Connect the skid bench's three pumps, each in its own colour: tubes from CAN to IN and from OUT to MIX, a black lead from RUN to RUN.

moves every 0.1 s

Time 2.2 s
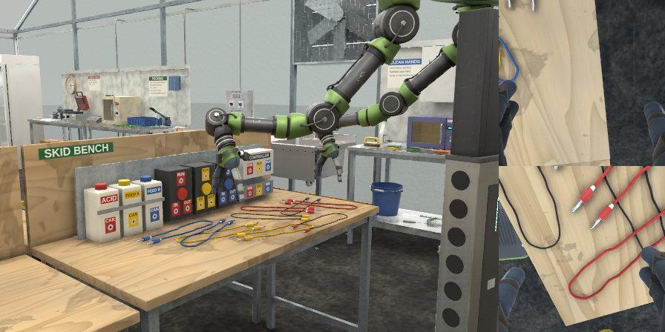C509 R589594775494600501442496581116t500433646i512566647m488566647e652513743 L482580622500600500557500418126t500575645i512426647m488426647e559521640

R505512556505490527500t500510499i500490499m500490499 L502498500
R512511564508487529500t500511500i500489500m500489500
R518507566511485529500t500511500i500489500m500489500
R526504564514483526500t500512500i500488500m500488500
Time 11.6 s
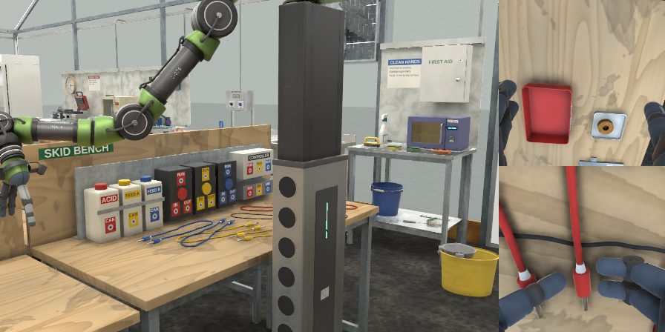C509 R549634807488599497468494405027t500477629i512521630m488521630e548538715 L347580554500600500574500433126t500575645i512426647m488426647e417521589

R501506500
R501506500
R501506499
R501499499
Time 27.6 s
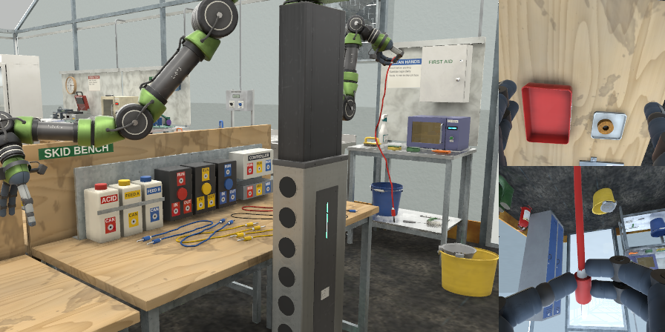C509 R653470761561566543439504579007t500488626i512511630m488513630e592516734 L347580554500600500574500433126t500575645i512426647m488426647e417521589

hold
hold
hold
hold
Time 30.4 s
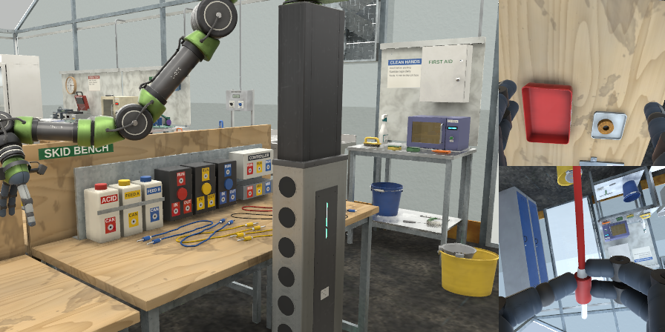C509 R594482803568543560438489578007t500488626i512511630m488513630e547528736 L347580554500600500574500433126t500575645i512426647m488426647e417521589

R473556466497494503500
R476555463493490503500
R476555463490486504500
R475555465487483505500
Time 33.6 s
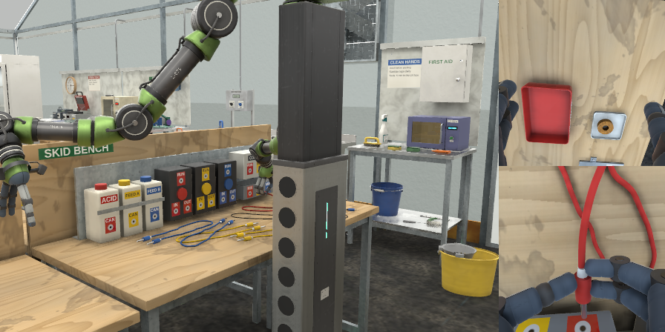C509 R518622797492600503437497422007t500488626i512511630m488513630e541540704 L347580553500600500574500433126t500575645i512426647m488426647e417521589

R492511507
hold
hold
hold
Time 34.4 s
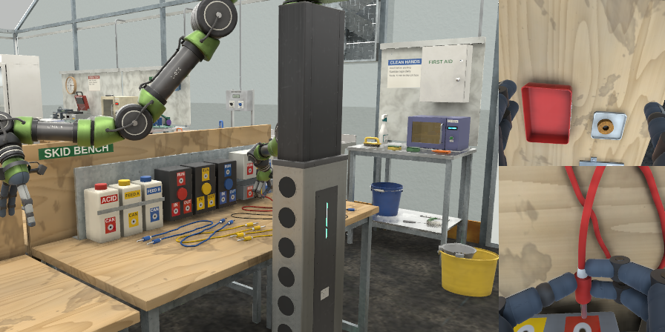C509 R516625799491599507437500422007t500488626i512511630m488513630e540540706 L347580553500600500574500433126t500575645i512426647m488426647e417521589

R495500509500500499500
R491499512
R489499514
R489500513500499500500
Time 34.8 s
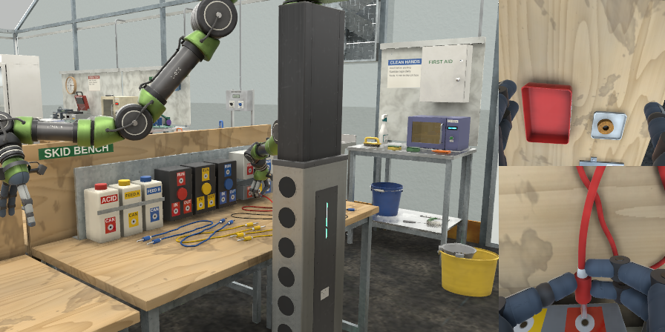C509 R512625803492599507437501422007t500488626i512511630m488513630e538538710 L347580553500600500574500433126t500575645i512426647m488426647e417521589

R490500511
R493499507
R497499503
hold
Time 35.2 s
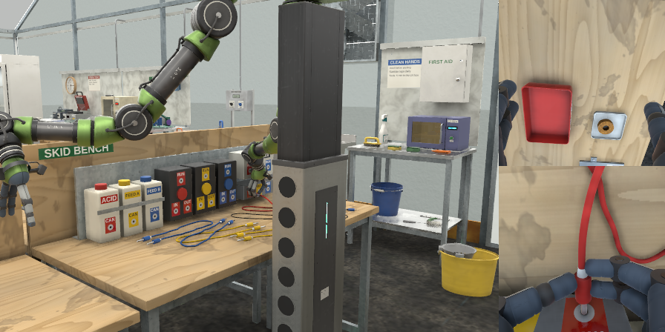C509 R510625805492599507438501421007t500488626i512511630m488513630e536537714 L347580553500600500574500433126t500575645i512426647m488426647e417521589

hold
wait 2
R501500501
R501500502
hold
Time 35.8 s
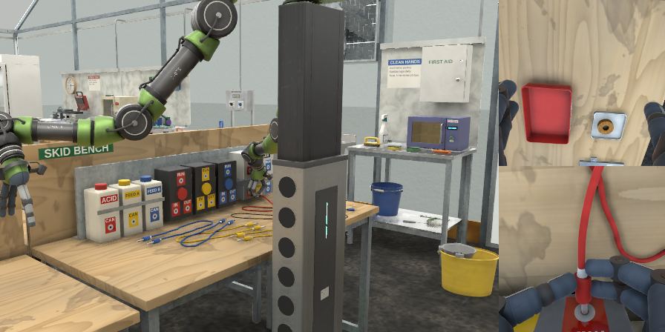C509 R510625806492599507438501421007t500488626i512511630m488513630e536537715 L347580553500600500574500433126t500575645i512426647m488426647e417521589

hold
hold
R497499504
R493498507
R490498510
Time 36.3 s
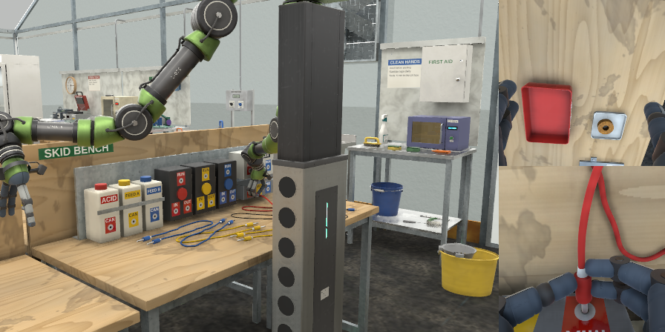C509 R509625806492599507438500421007t500488626i512511630m488513630e535537716 L347580553500600500574500433126t500575645i512426647m488426647e417521589

R488498512
R488499512
R487498513
R485498515
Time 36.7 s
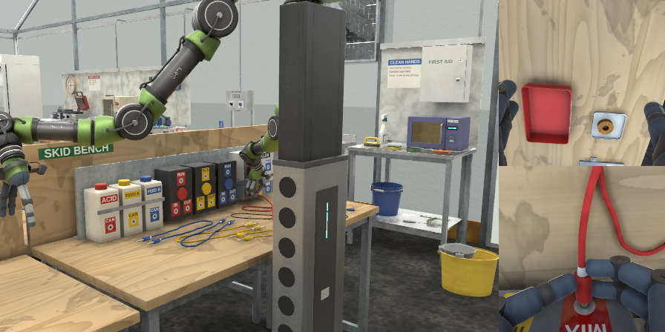C509 R507625808493600506438500422007t500488626i512511630m488514630e533535719 L347580553500600500574500433126t500575645i512426647m488426647e417520589

R484498516
R484497516
R489499512
hold
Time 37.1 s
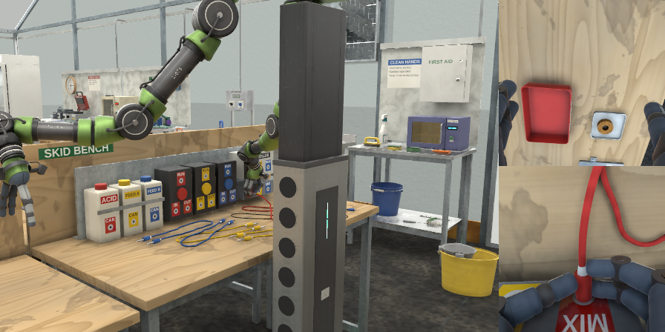C509 R505625809493600506438500422007t500488626i512511630m488514630e532534721 L347580553500600500574500433126t500575645i512426647m488426647e417520589

hold
hold
hold
hold
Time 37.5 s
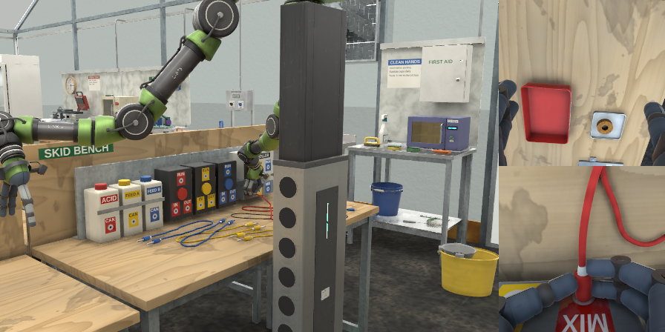C509 R505625809492600506438500422007t500488626i512511630m488514630e531534722 L347580553500600500574500433126t500575645i512426647m488426647e417521589

R497499505
R503500501
R504500500
hold
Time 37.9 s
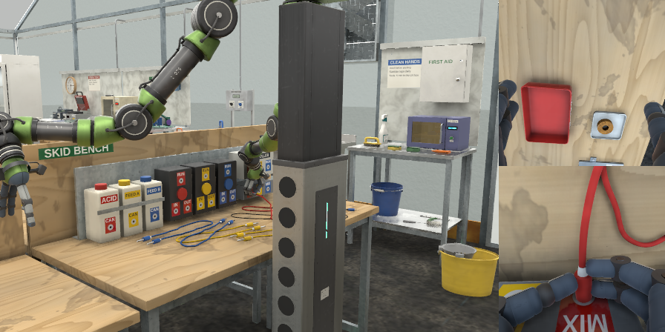C509 R505624809492599507438501421007t500488626i512511630m488514631e532535720 L347580553500600500575500433126t500575645i512426647m488426647e417521589

hold
hold
hold
R502500500 B500500500
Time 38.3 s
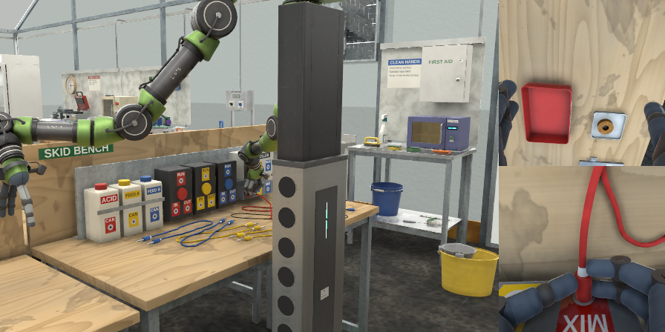C509 R505624809492599507438501421007t500488626i512511630m488514631e533535720 L347580553500600500575500433126t500575645i512426647m488426647e417521589

hold
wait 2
Rt500511493i500489494
Rt500504497i500496497m500494496
Rt500494502i500506500m500503499
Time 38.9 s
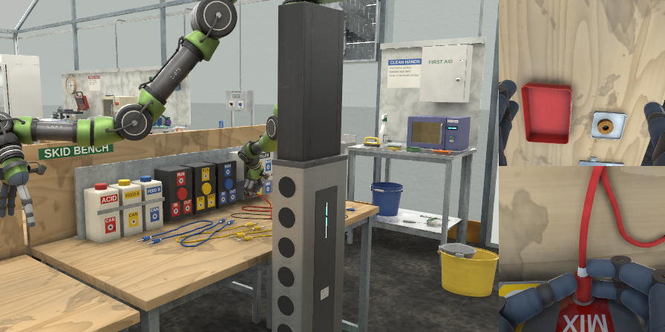C509 R505624809492599507438501421008t500488626i512512630m488514631e533535719 L347580553500600500575500433126t500575645i512426647m488426647e417521589

Rt500490503i500510501m500508500
R502500500t500489504i500510501m500508500
hold
Rt500497501i500503500m500502500
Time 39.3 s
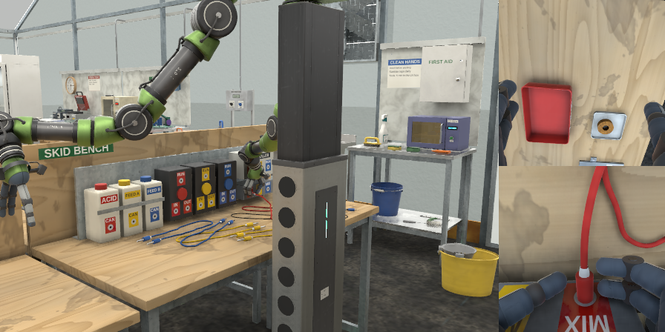C509 R506625809492599507438501421028t500477630i512522631m488522631e533535719 L347580553500600500575500433126t500575645i512426647m488426647e417521589

hold
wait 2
R503497498
R509489493
R514478484
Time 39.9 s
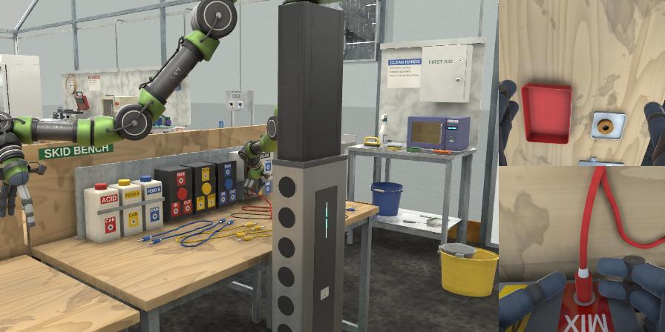C509 R506623809492599507438501421028t500477630i512522630m488522631e534536718 L347580553500600500575500433126t500575645i512426647m488426647e417521589

R519467470
R518460458500499500500
R513460449500495500500
R505463444500491500500
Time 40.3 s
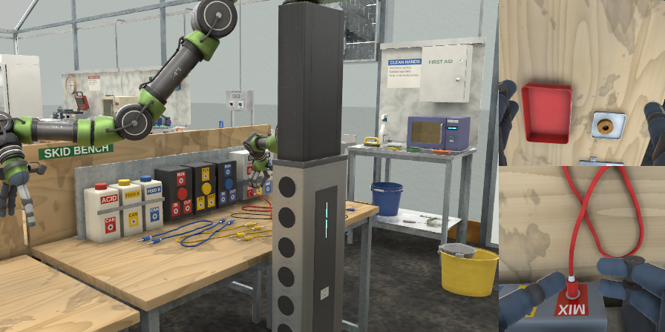C509 R512611796492599507439501420028t500477630i512522630m488522631e542541700 L347580553500600500575500433126t500575645i512426647m488426647e417521589

R495470440500487500500
R485477440500485500500
R473486442500483501500
R465493444499481501500
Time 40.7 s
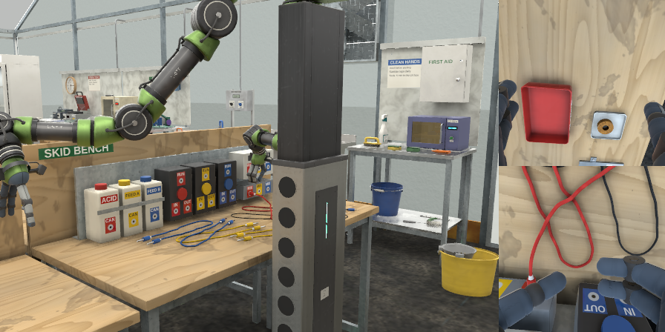C509 R507602775491599507454502411028t500477630i512522630m488522631e550541683 L347580553500600500575500433126t500575645i512426647m488426647e417521589

R460498446499479501500
R458500447499478501500
R456500448500477501500
R456500448500477501500
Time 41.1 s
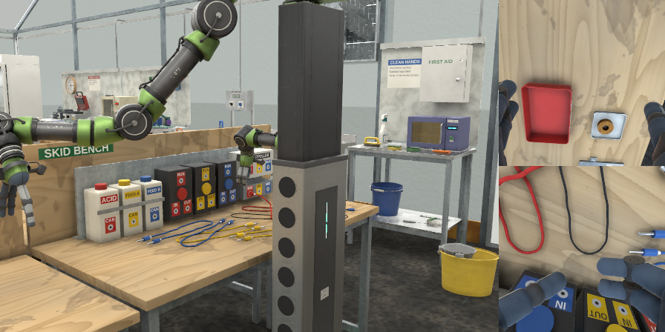C509 R492601756489599504478502402028t500477630i512522630m488522631e558540678 L347580553500600500575500433126t500575645i512426647m488426647e417521589

R456501448499476501500
R456500448499475502500
R456500448499474502500
R456500448499474502500
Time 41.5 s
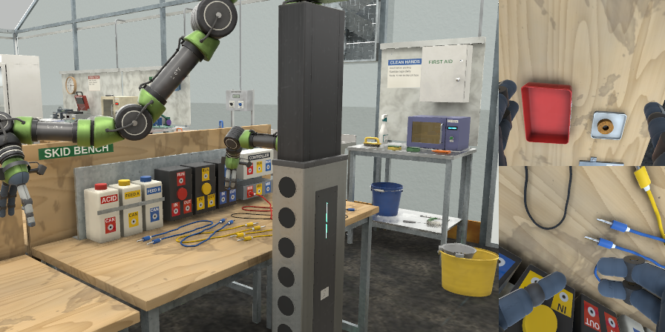C509 R477601738488599501508502400028t500477630i512522630m488522631e562540681 L347580553500600500575500433126t500575645i512426647m488426647e417521589

R455500448499474501500
R455500448499475501500
R455500448499475502500
R456501447499476502500
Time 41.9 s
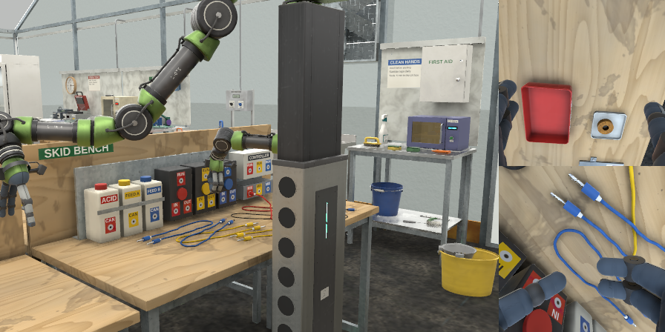C509 R461601719488599497538502407028t500477630i512522630m488522631e558541685 L347580553500600500575500433126t500575645i512426647m488426647e417521589

R455500447499476502500
R455500447499477501500
R456500448499479501500
R456500448499480501500
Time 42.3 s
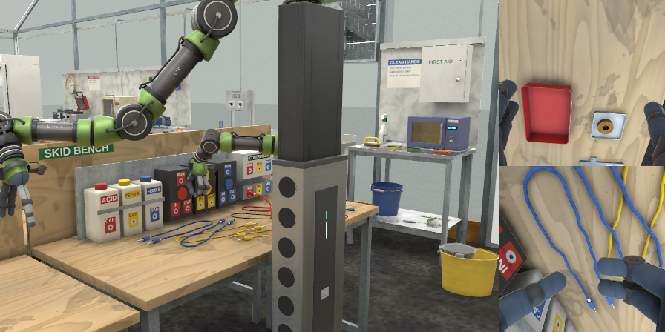C509 R445601701488599493562502422028t500477630i512522630m488522631e549542688 L347580553500600500575500433126t500575645i512426647m488426647e417521589

R456501448499481501500
R457505448499483501500
R459512449499485501500
R463520451499488501500
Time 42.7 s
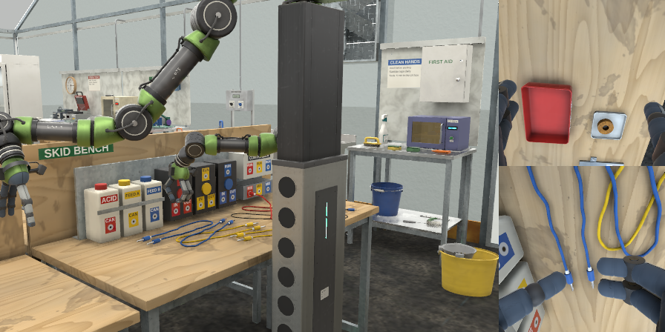C509 R429603682490599490577502437028t500477630i512522630m488522631e534541687 L347580553500600500575500433126t500575645i512426647m488426647e417521589

R468526456
R474529463
R481527470
R487521478
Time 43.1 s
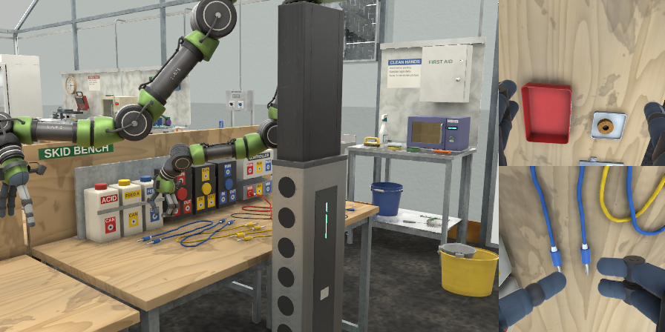C509 R418613668490599489581502441028t500477630i512522630m488522631e521537682 L347580553500600500575500433126t500575645i512426647m488426647e417521589

R493511488
hold
hold
R502499500
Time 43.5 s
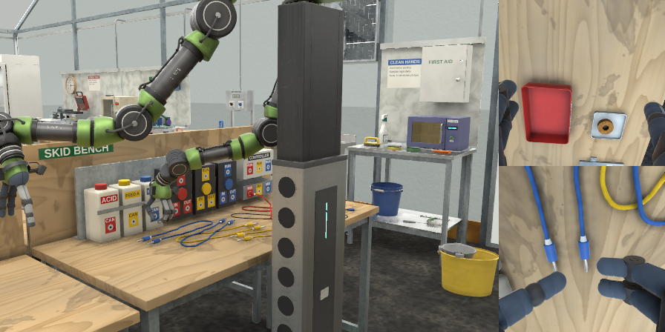C509 R416616665490599489581502441028t500477630i512522630m488522631e517536681 L347580553500600500575500433126t500575645i512426647m488426647e417521589

hold
R501502500500499500500
R501510499
R501520499
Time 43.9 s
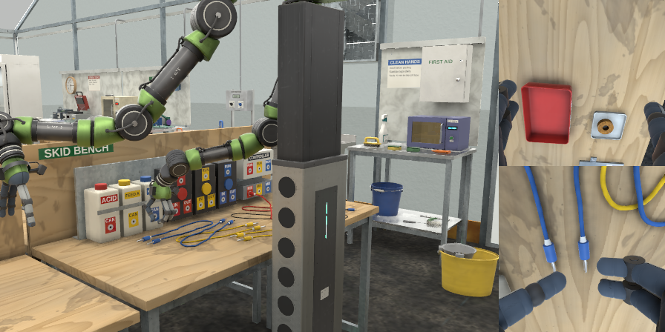C509 R416617665490599489581502442028t500477630i512522630m488522631e517536681 L347580553500600500575500433126t500575645i512426647m488426647e417521589

R502530499501500499500
R502535499
R502533499
R501527499
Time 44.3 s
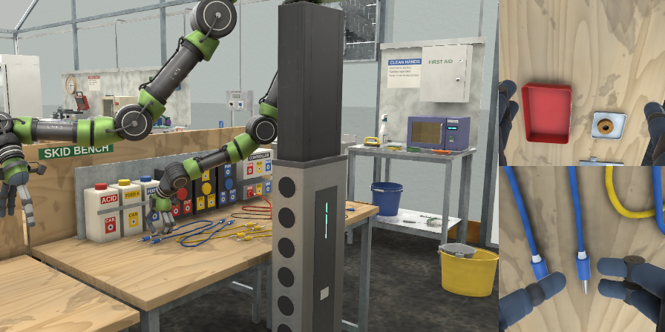C509 R416629664491599490581501442028t500477630i512522630m488522631e510534679 L347580553500600500575500433126t500575645i512426647m488426647e417521589

R501518500
R502510500
hold
hold
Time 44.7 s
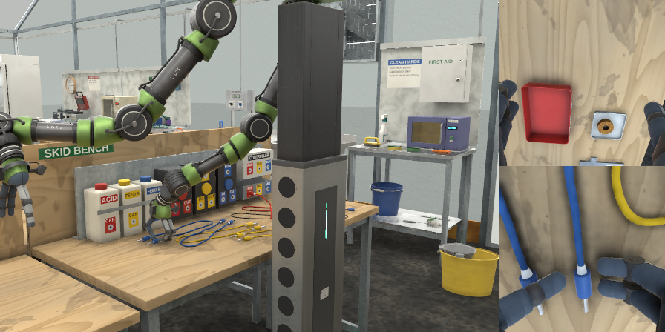C509 R416634664491599490581501442028t500477630i512522630m488522631e506532678 L347580553500600500575500433126t500575645i512426647m488426647e417521589

R501499500
hold
hold
R501500501t500505500i500495500m500495500
R501501501
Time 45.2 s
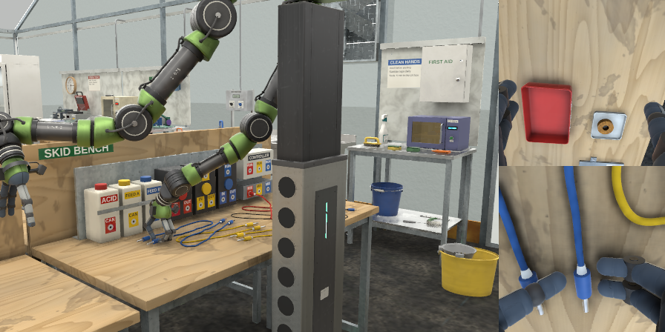C509 R416634664491599490581501442026t500478630i512521630m488521631e506531678 L347580553500600500575500433126t500575645i512426647m488426647e417521589

R500504501t500505500m500495500
R501506500t500505500i500495500m500495500
R502505500t500505500i500495500m500495500
Rt500505500m500495500
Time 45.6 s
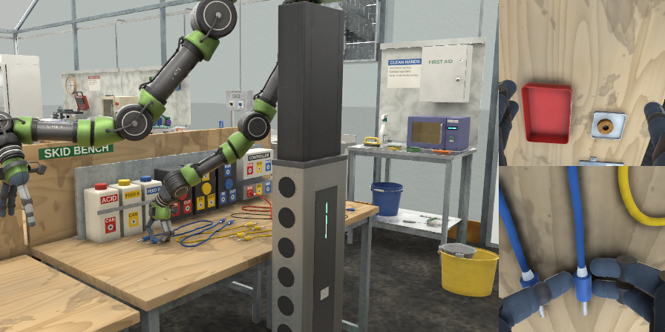C509 R415635664490599490581502442014t500484629i512515630m488515631e504530677 L347580553500600500575500433126t500575645i512426647m488426647e417521589

R504504500i500496501m500498500
Rt500499501i500496501m500500499
Rt500500501i500501500m500498499
Rt500506497i500496499m500494497
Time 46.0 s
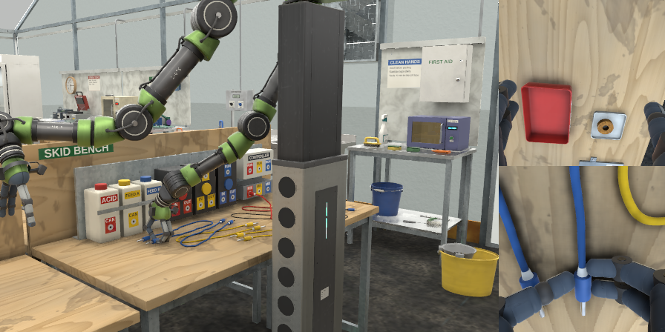C509 R416635664491599490581502442011t500485629i512512630m488515631e504530677 L347580553500600500575500433126t500575645i512426647m488426647e417521589

Rt500512493i500492496m500489495
Rt500516489i500489494m500486492
Rm500487493
Rt500514491
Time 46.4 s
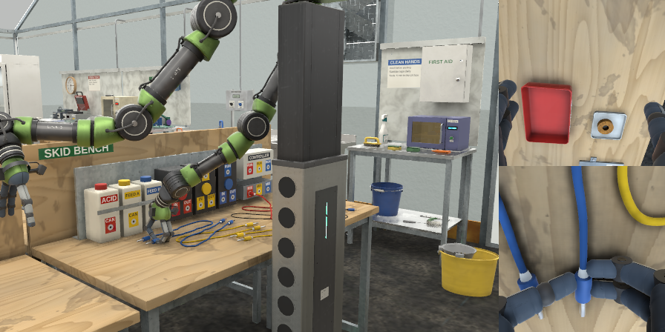C509 R416636664491599490581502442007t500488627i512512628m488513630e503530677 L347580553500600500575500433126t500575645i512426647m488426647e417521589

Rt500513492i500490496
R503501501
R503495501
R503486501
R504469503
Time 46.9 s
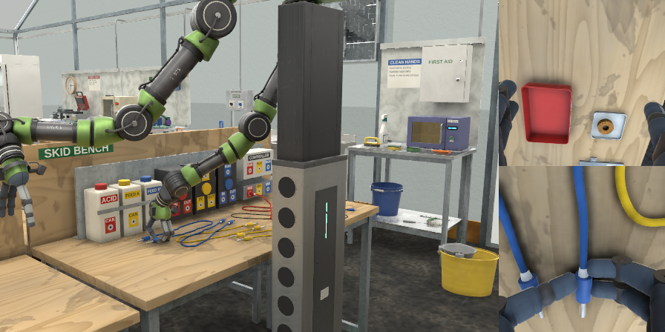C509 R416634664491599490581501442007t500488627i512512629m488513630e506531678 L347580553500600500575500433126t500575645i512426647m488426647e417521589

R509453506t500510495i500492497m500489495
R517446512t500509496i500493497m500490495
R525447518499502500500t500510494i500492496m500489494
R531452524499506499500t500512493i500490495m500488494
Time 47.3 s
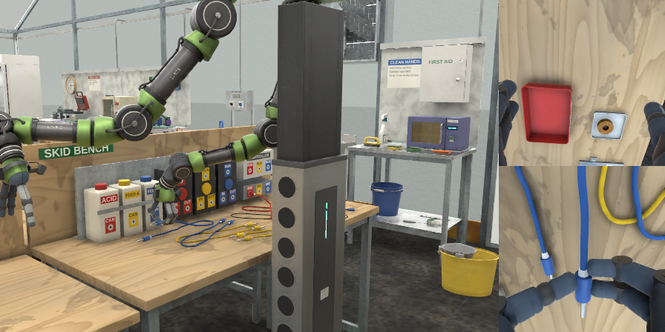C509 R420617668490599490581502441008t500488627i512512630m488514631e521538682 L347580553500600500575500433126t500575645i512426647m488426647e417521589

R535456528499510499500t500514491i500489494m500486492
R537458530499514498500
R538459531499516498500
R537460531498518498500
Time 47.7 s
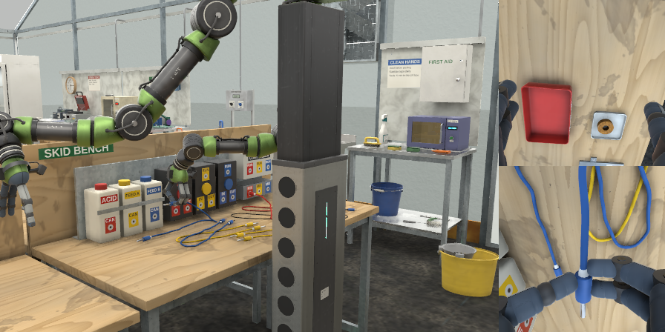C509 R432602678490599489571500430007t500488627i512512630m488514631e536541686 L347580553500600500575500433126t500575645i512426647m488426647e417521589

R538460531498519498500
R538460531498521498500
R538461531498522498500
R539464533497524498500
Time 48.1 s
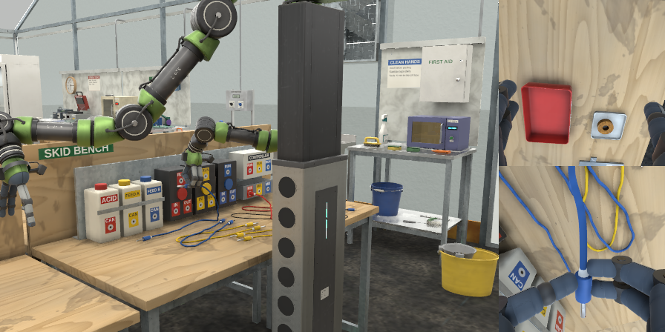C509 R445588689489599489553496415007t500488627i512512630m488514631e546542688 L347580553500600500575500433126t500575645i512426647m488426647e417521589

R540469536497524498500
R542479540497525499500
R543490543497525499500
R543500545497526499500
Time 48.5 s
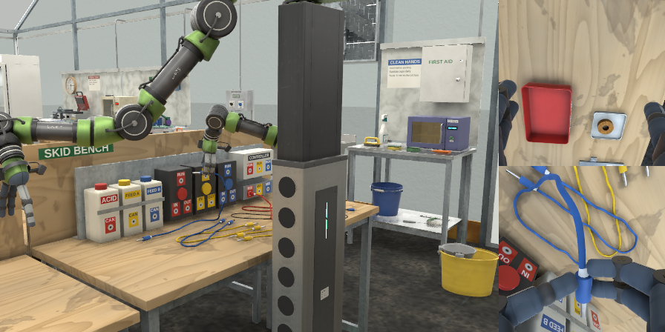C509 R459579702487598488525492404007t500488627i512512630m488514631e556541688 L347580553500600500575500433126t500575645i512426647m488426647e417521589

R541506546497526499500
R541510547498525499500
R540511547498525500500
R541512546498524500500
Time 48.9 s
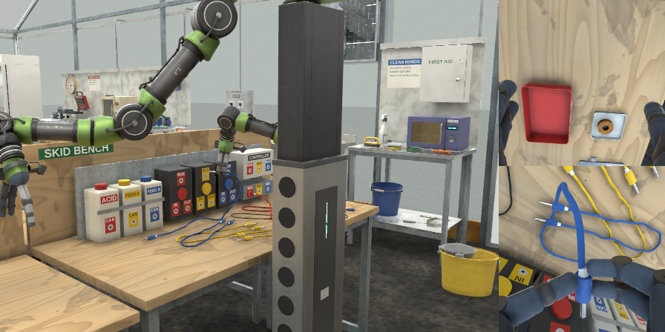C509 R473582719484598488494487401007t500488627i512512630m488514631e563540683 L347580553500600500575500433126t500575645i512426647m488426647e417521589

R540513546498523500500
R539516546498522501500
R536520546498521501500
R533526546498520501500
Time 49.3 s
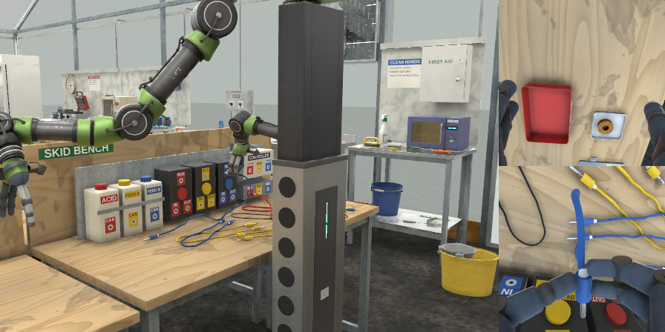C509 R487588735479597490468483407007t500488627i512512630m488514631e564539677 L347580553500600500575500433126t500575645i512426647m488426647e417521589

R529531545499519501500
R526535544499517501500
R525537543499515500500
R523539544500511500500
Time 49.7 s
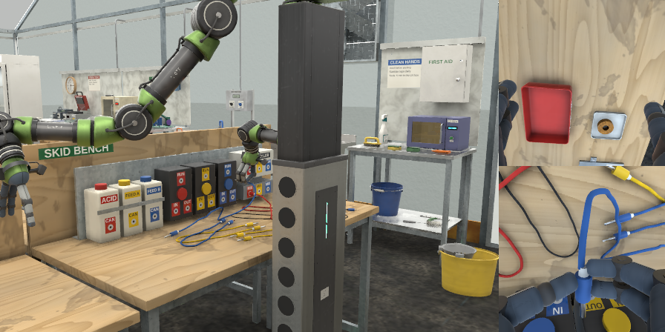C509 R496599751476597492449480416007t500488627i512512630m488514631e558540676 L347580553500600500575500433126t500575645i512426647m488426647e417521589

R521540543500508500500
R513541544
R505540543
R494536538
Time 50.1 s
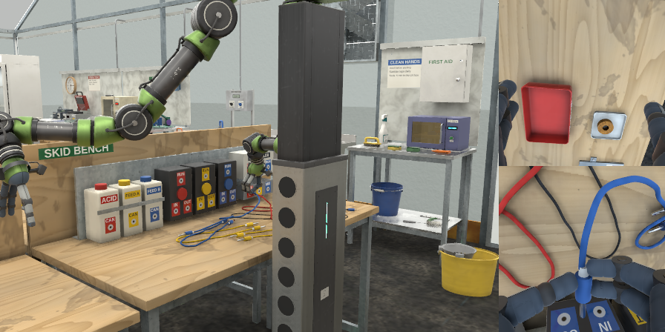C509 R501614766475597493443480420007t500488627i512512630m488514631e550541684 L347580553500600500575500433126t500575645i512426647m488426647e417521589

R488530531
R486522522
R488515515
R493507508
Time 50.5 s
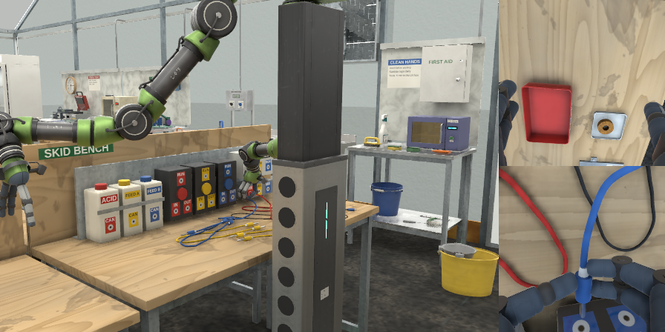C509 R496623776476597493443480420007t500488627i512512630m488514631e543541694 L347580553500600500575500433126t500575645i512426647m488426647e417521589

Rt500510494i500491496m500489494
Rt500509495i500492496m500490495
R501500500
hold
